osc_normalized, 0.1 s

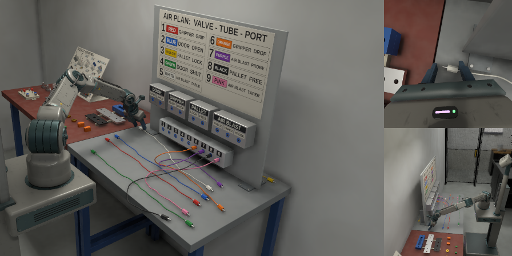R 736 351 868, 49 11 -87, 21 -98 0, 54. Base. Camera -425 -1118 1686, 67 62 -40, 70 -71 8

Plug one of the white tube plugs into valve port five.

[-0.032, -0.001, 0.003, 0.000, 0.000, 0.000, 0.03, 0.000, 0.000, 0.000]
